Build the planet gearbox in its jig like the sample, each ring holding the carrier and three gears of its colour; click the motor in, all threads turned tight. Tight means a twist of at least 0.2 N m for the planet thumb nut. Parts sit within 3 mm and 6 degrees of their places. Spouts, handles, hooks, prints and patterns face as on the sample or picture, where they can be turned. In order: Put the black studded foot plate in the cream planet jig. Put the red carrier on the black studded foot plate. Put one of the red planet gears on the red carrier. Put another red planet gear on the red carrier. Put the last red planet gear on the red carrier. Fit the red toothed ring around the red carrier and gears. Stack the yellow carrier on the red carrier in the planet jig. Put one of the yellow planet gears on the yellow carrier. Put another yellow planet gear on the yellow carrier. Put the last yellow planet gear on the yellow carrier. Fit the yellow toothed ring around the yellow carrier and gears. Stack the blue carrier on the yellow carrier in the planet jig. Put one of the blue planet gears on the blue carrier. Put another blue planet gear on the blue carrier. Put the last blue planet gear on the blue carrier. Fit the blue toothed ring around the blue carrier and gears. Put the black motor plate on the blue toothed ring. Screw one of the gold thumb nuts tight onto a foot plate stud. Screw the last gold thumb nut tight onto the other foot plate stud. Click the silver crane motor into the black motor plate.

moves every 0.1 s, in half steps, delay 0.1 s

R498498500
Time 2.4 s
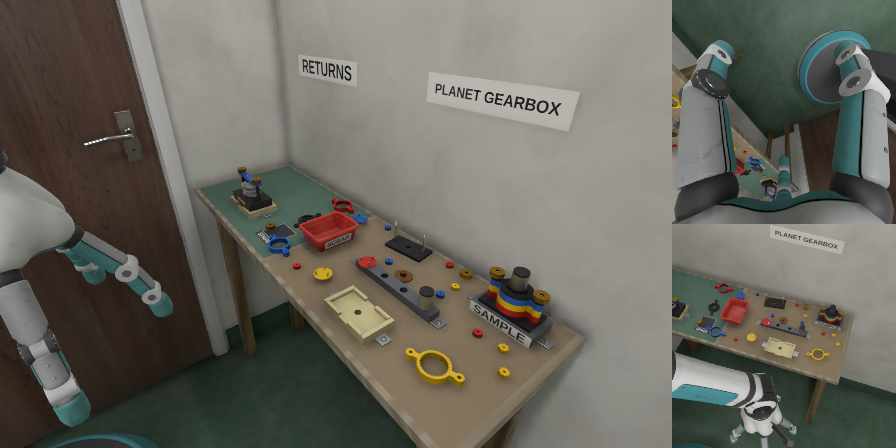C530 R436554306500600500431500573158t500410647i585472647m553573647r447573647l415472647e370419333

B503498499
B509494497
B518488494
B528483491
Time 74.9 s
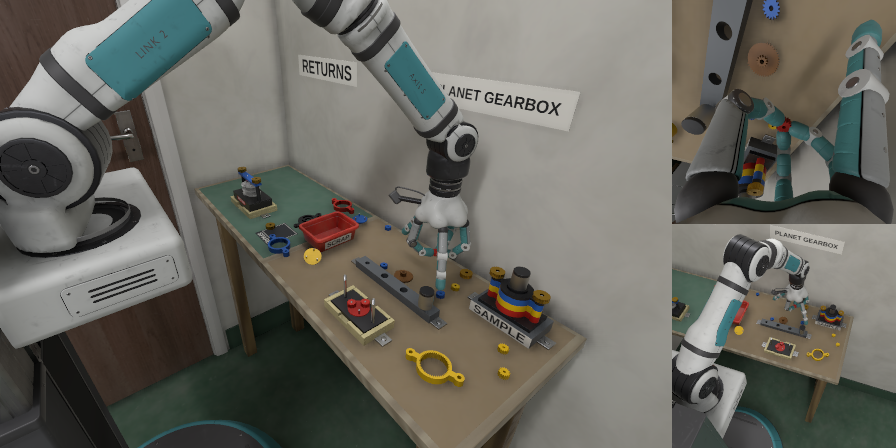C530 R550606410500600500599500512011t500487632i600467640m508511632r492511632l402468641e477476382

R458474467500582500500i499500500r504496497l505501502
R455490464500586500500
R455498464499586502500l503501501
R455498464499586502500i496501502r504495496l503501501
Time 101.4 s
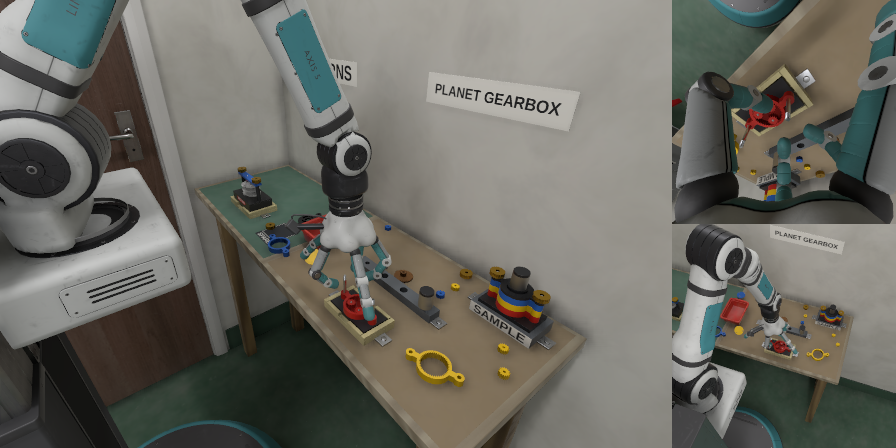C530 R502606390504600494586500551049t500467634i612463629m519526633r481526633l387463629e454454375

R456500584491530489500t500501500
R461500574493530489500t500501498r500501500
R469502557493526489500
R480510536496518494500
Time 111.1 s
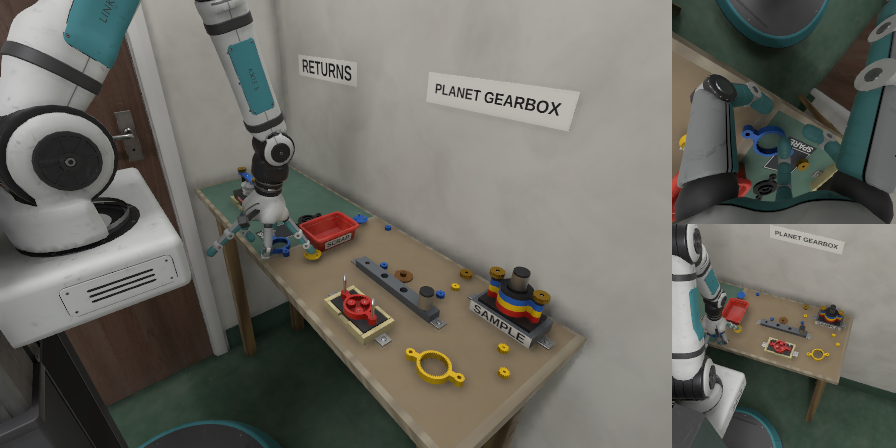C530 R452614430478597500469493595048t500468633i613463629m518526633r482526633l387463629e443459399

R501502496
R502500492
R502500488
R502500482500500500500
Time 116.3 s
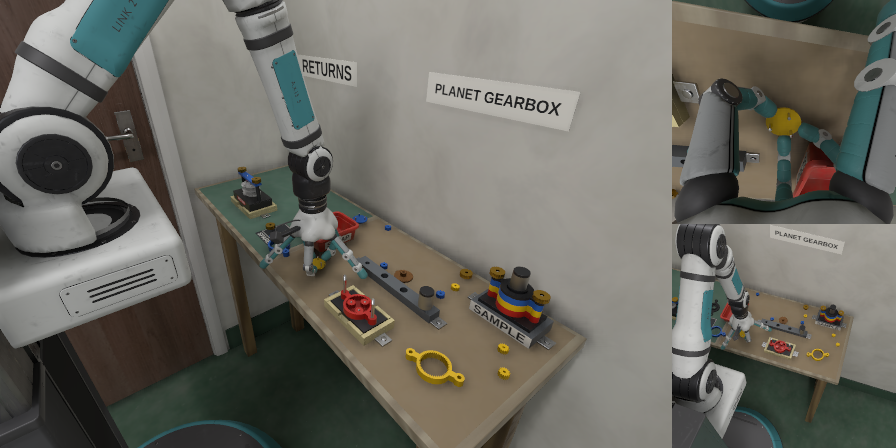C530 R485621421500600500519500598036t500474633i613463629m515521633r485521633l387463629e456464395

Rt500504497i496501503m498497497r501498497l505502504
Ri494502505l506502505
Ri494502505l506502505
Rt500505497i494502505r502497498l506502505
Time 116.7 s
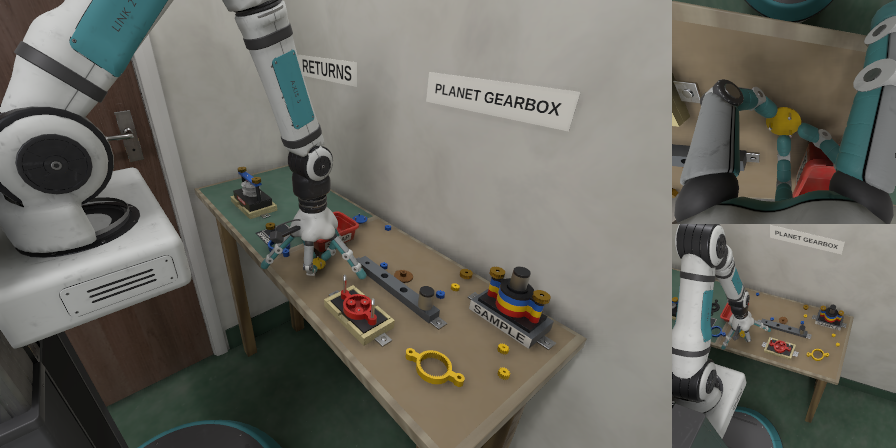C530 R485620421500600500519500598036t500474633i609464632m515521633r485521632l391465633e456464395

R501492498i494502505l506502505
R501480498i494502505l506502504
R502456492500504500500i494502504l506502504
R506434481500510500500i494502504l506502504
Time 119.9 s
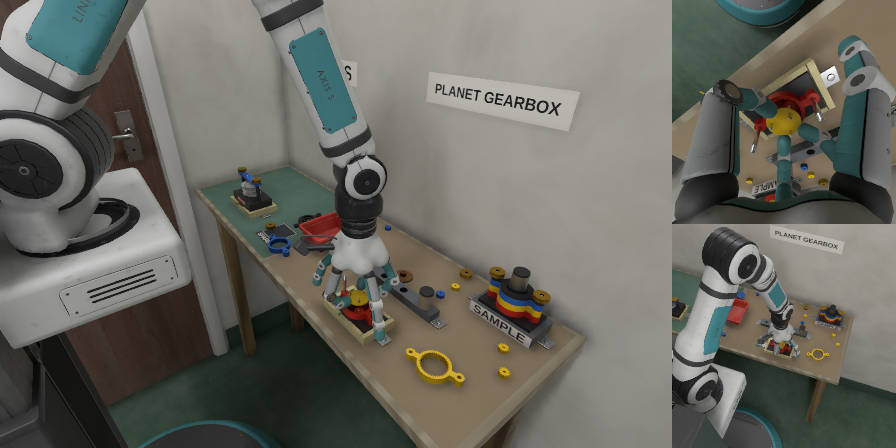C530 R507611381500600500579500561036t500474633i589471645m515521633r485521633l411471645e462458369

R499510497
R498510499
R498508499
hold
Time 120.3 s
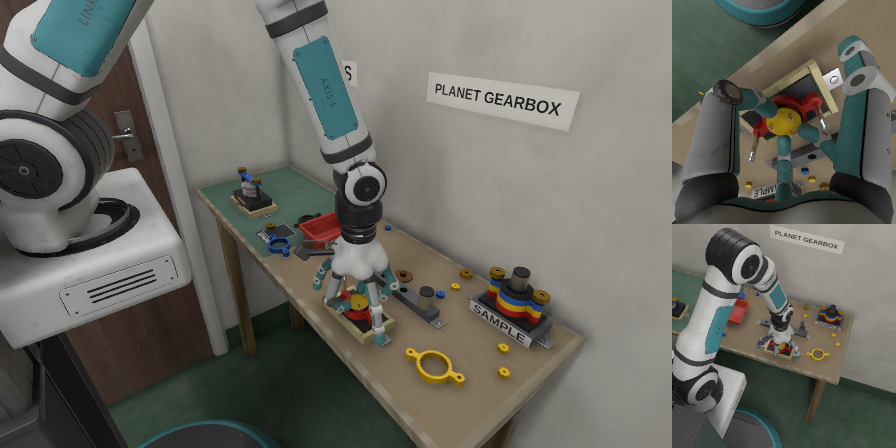C530 R507613380500600500579500561036t500474633i589471645m515521633r485521633l411471645e464459370

hold
hold
Rt500503498m498499499r502499499
Rt500501500m499500500r501500500
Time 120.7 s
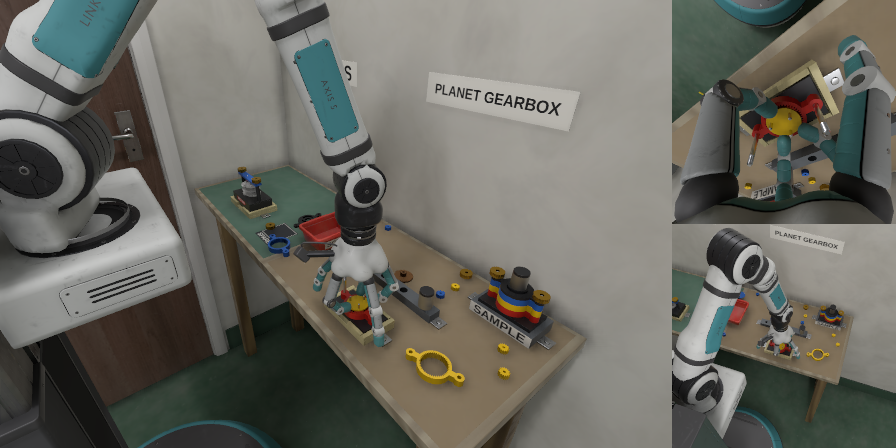C530 R507614381500600500579500561036t500474633i589471645m515521633r485521633l411471645e464460370

R501496498t500499500m501500500r500501500
Rm501501500r499501500
Rt500498500m502501500r498501500
Rt500496500i510497495m503504500r497503500l490497495
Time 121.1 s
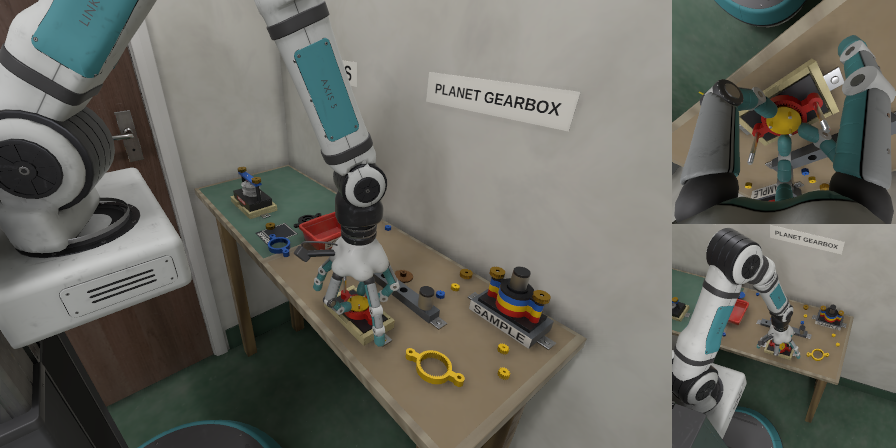C530 R507614381500600500579500561036t500474633i589471645m515521633r485522633l411471645e464460370

Rt500495500i513496492m503504500r497503500l487496492
Ri516495490l484495490
R498498499i515495490l485495490
R498492499i511497492
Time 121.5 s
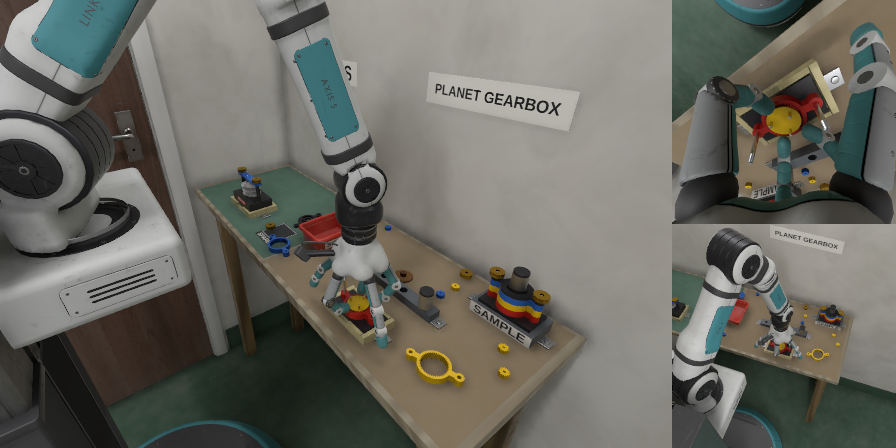C530 R507614380500600500579500561046t500469633i601467638m518525633r482525633l399467638e464460370

R499484497i507498494m499499500r501499500l493498494
R504464495t500503500m497496500r503496500
R509442492500502500500t500507500
R524436485500508500500t500510500m497495500r503496500
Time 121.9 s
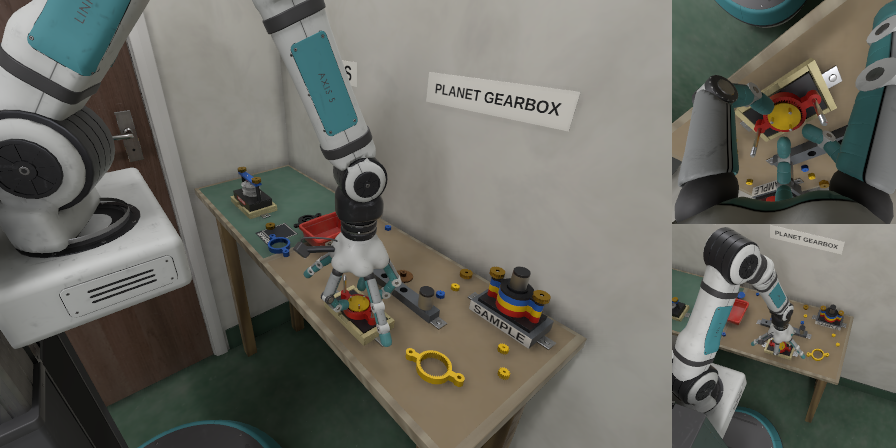C530 R507610380500600500579500561045t500469633i612464630m518524633r482524633l389464630e461457369

R542444474500516500500t500507500m497495500r503496500
R565464462500522500500t500504500m497495500r503496500
R583482451500526500500t500501499m499499499r501499499
R593494442500528500500m499499500r500499500
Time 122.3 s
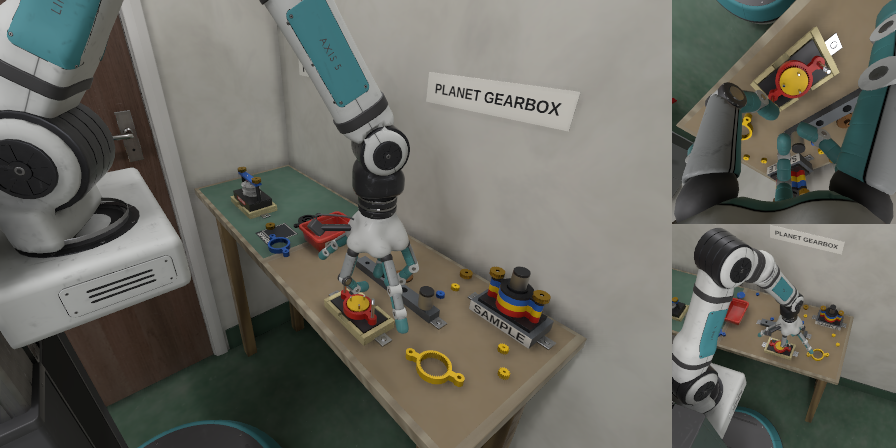C530 R516599375500600500585500552030t500478633i613464629m514519633r486519633l388464629e457454365

R598498439500528500500m499499499r500499499
R598502439500526500500t500502499i498500502m498497499r502498499l502500502
R597504441498526499500t500503498i495501504m497496497r503497498l505501504
R597518441498528499500i494502505l506502505
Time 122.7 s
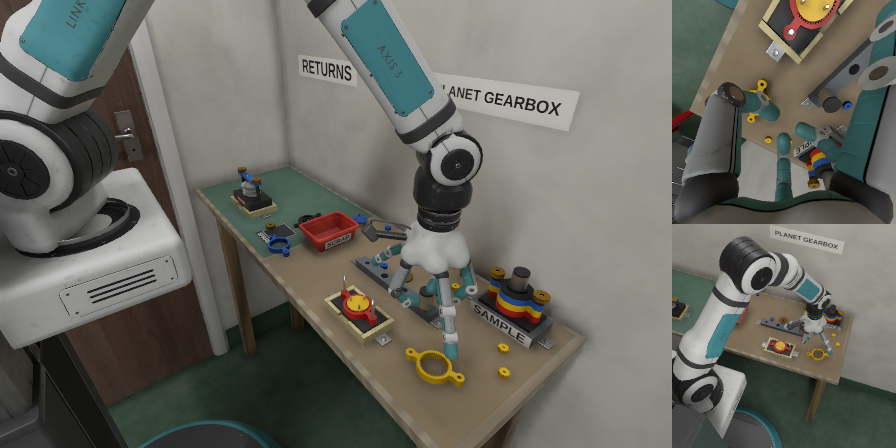C530 R537599363499600501594500534027t500479632i612464629m513517632r487518632l388464629e468461359

R594536442499528497500t500499502i502500498m501501501r500500501l498500498
R584554449501526498500t500498502
R569562457501524498500i504499497l496499497
R548554469499518497500
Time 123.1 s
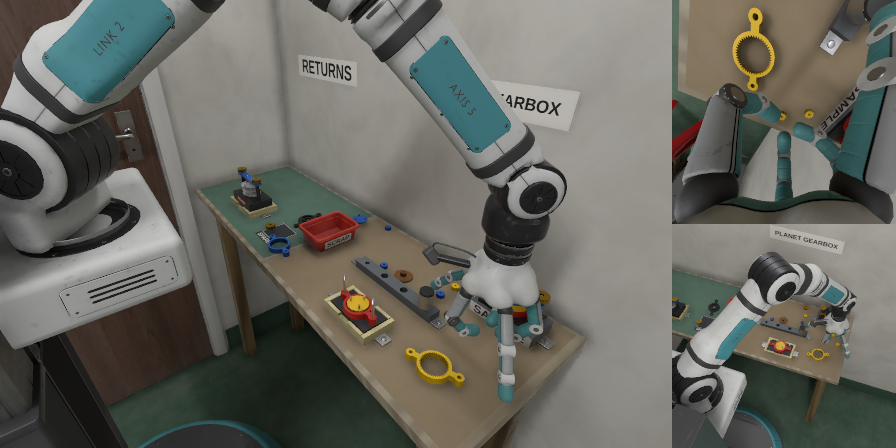C530 R557606351499600500599501514024t500480632i611464631m512516632r488517632l389464631e481475354

R526534483499510497500i501500500l499499500
R510514495
hold
hold
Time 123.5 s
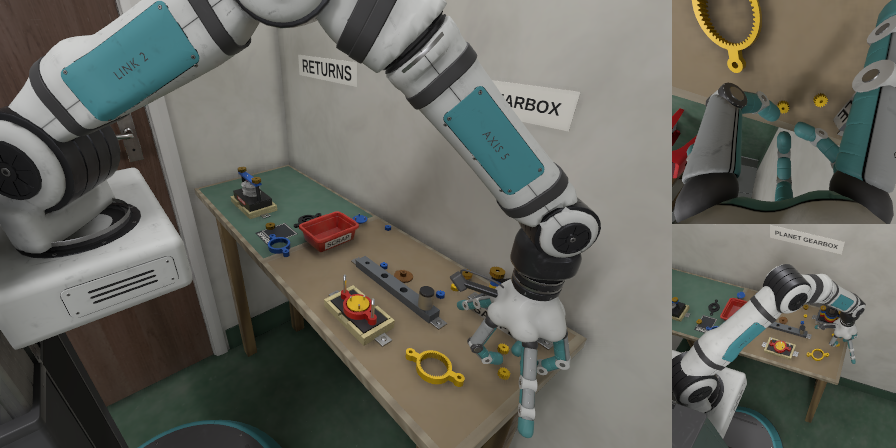C530 R565614346499600500600501505026t500479632i613464629m513517633r488517632l387463629e488485352

Ri501499499l499500499
R498498499
hold
hold
hold
R497498501
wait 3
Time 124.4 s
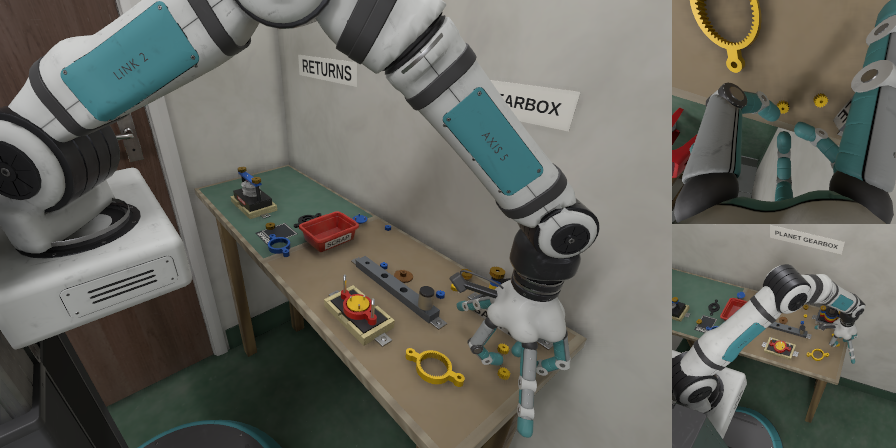C530 R565615346500600500600500506026t500479632i613463629m513517633r488517632l389464631e488485352

hold
hold
hold
R497496501
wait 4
R498500499
R498506499
R496514499
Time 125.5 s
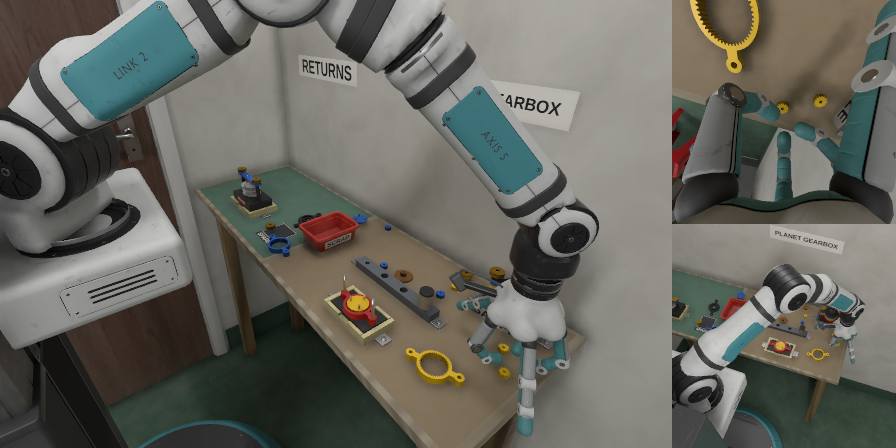C530 R565614347500600500600500506026t500479632i613463629m513517633r488517632l389464631e488485352

R494526500
R494532500
R496526501
R498516499t500501500m499499500r501499500
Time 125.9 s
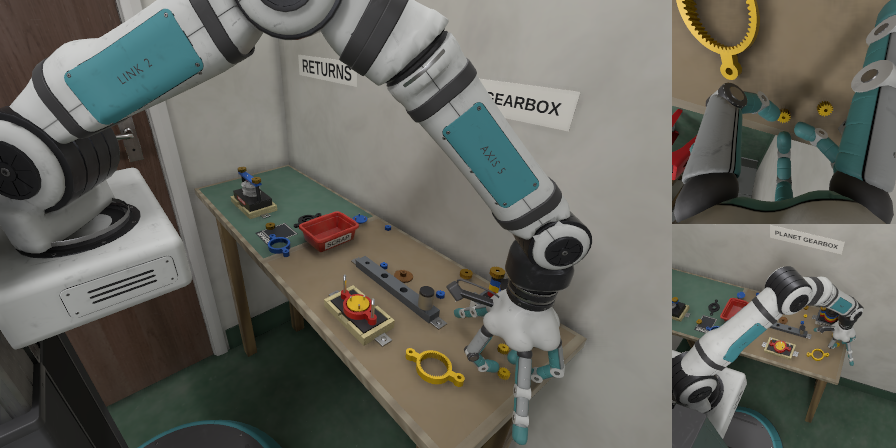C530 R564619346500600500600500506026t500479632i613463629m513517633r488517632l389464631e489488351

R498508499t500505500m497496500r503496500
R498506499
Rt500505500m497496500r503496500
Rt500505500m497496500r503496500
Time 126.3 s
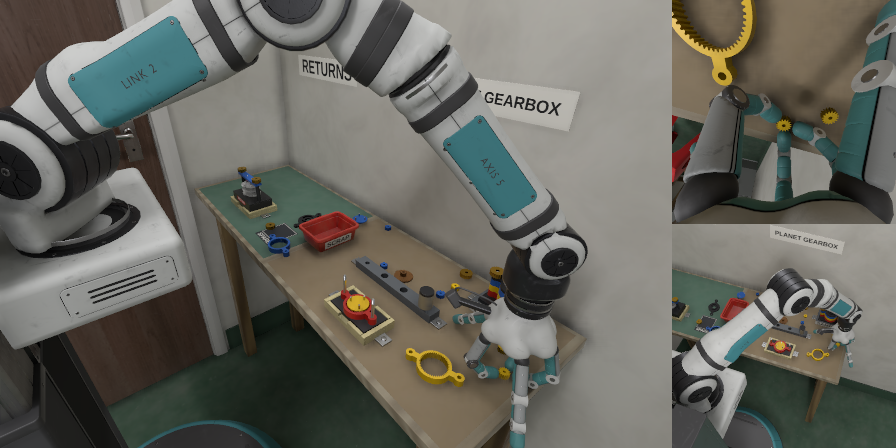C530 R564623346500600500600500506021t500482632i613463629m511515633r489515633l389464631e490490351

Rt500505500m497496500r503496500
Rt500501500m498498500r503496500
Rt500502498i499500501m499499498r501498498l499500499
Rt500504496i497501503m497497496r502497496l501500501
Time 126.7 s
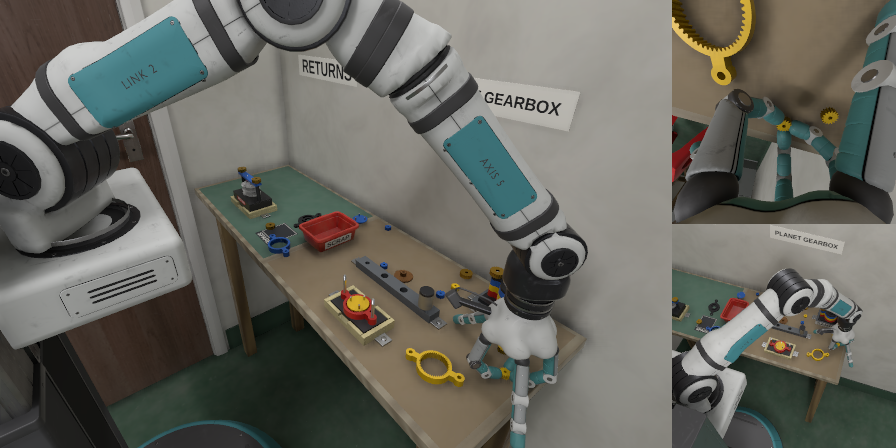C530 R564623346500600500600500506012t500486633i613463629m509511634r492511634l389464631e490490351

Rt500507494i493502506m496495495r503496495l505501504
Ri492503507l507502505
R498496499t500506496r503495497l507502506
R498490499i494502505l506502505
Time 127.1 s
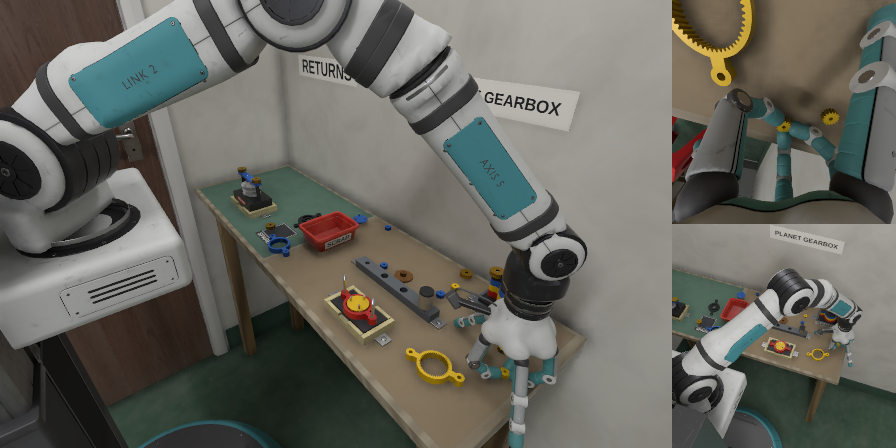C530 R564623346500600500600500506011t500487632i608465633m508511632r492511632l394465635e490490351

R497478501i494502505l506502504
R492456504500498500500i494502505
R484434510500496500500
R469420519500490500500r504495496l504502502
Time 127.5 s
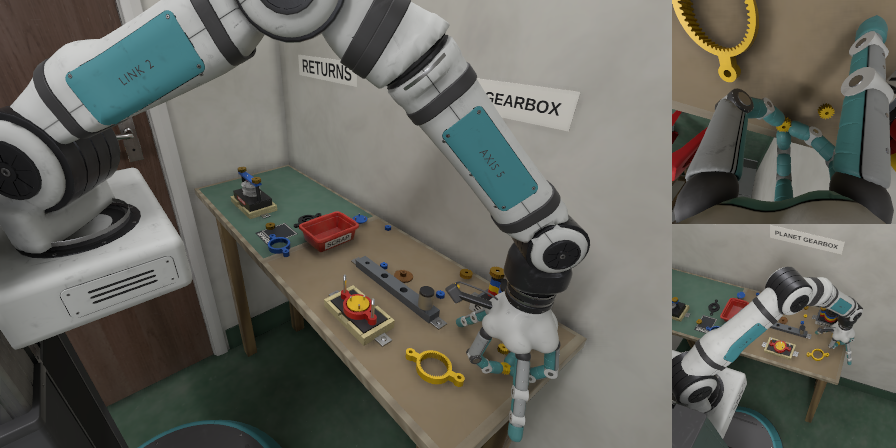C530 R564620347500600500600500506011t500487632i603467638m508511632r492511632l401467640e489487352

R450418532500484500500l505502503
R430434547500478500500l506502503
R416454557500476500500
R409476561500476500500l504501502
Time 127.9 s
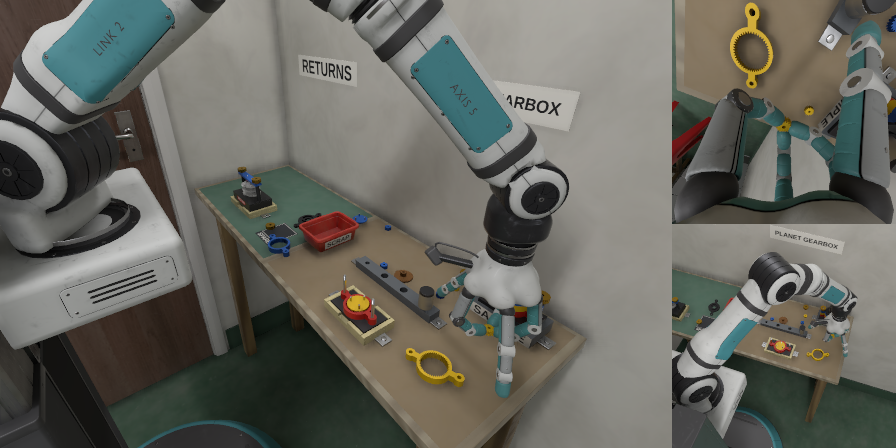C530 R554603353500600500599499517011t500487632i600468640m508511632r492511632l406470643e478471355

R407490560499476502500
R406498562499476502500
R406498562501474503500
R407502560502474501500
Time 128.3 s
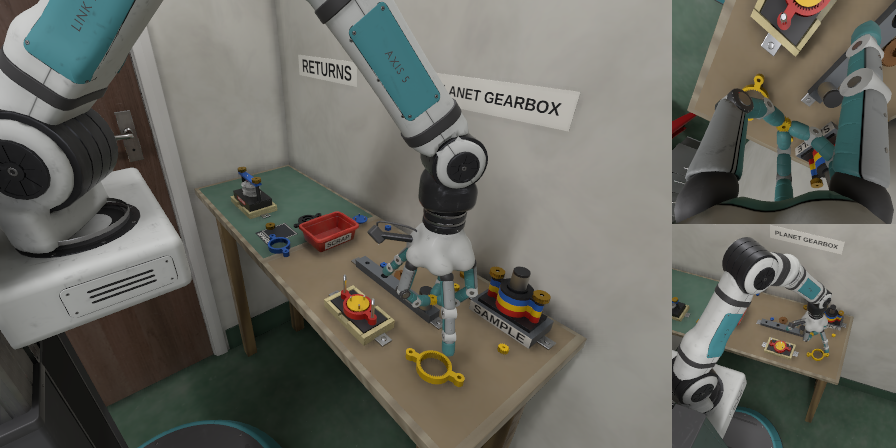C530 R534600366501600499594500535011t500487632i600468640m508511632r492511632l410471645e467461361

R412508558500476500500
R423524549500478500500
R439538539501480503500
R458538524501486503500
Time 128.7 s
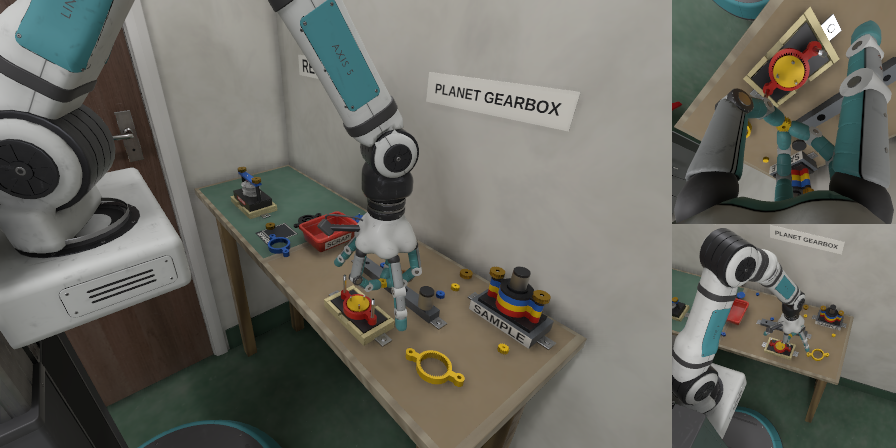C530 R518601378501600499587500549011t500487632i600468640m508511632r492511632l410471645e459456367

R477526513502492501500
R490512505
R496502501500500500500
hold
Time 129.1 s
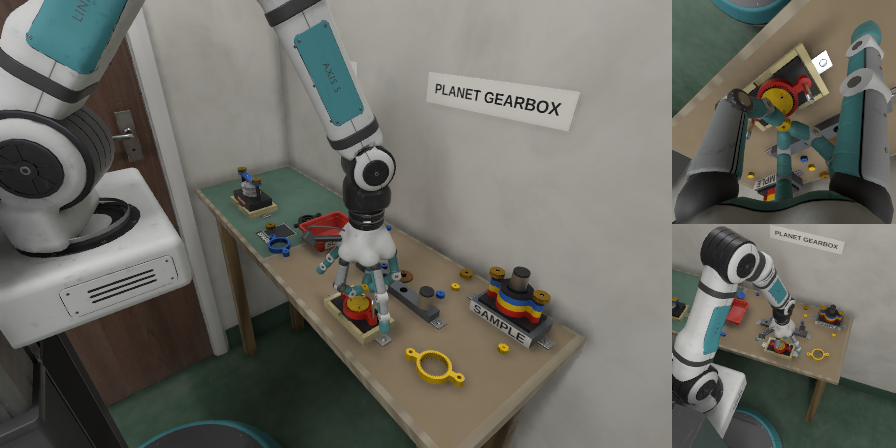C530 R510608383500600500582500557011t500487632i600468640m508511632r492511632l410471645e461457370

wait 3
R499500497
Rm498496497r504495495l501500500
R501500498
hold
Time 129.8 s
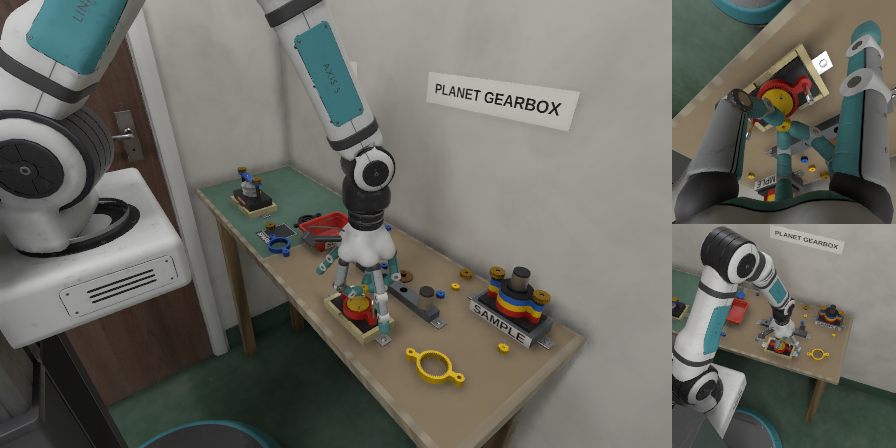C530 R510609383500600500582500557011t500487632i600468640m508511632r492511632l410471645e461458370

hold
hold
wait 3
R499500497
R499504497
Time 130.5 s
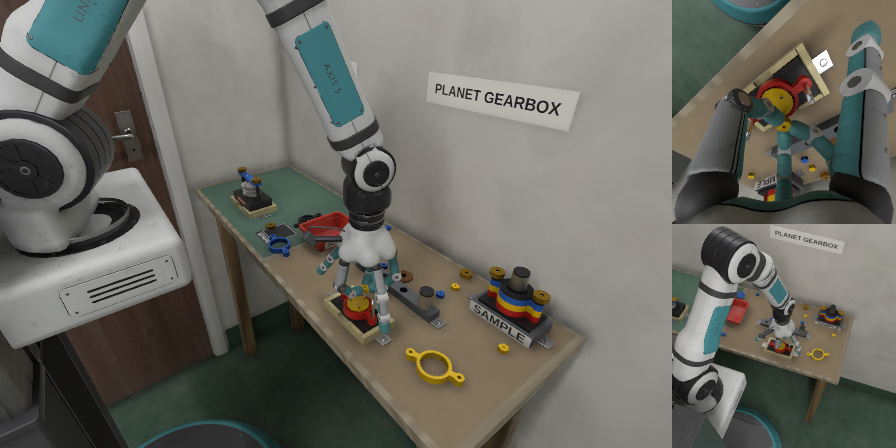C530 R510609383500600500582500557011t500487632i600468640m509510632r493511632l411471645e461458370

R498508499
R498510499
R499510497
R499508497
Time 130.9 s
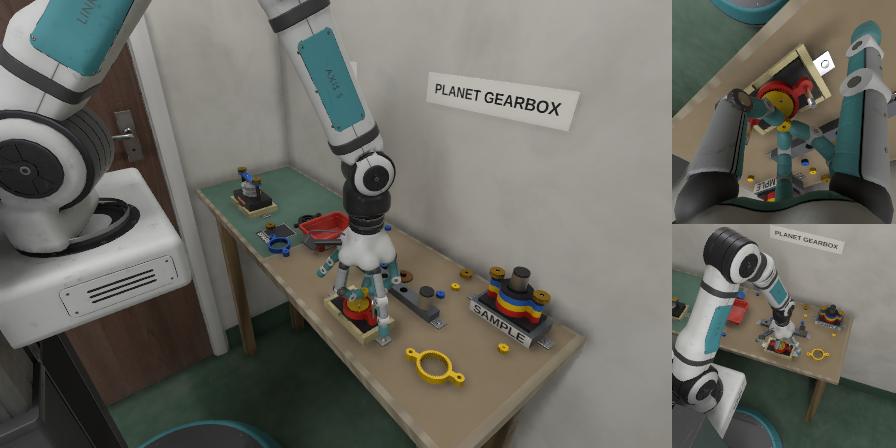C530 R510611383500600500582500557011t500487632i600468640m509510632r493511632l411471645e463459370

R498508499
R498508499
R499508497
R499508497
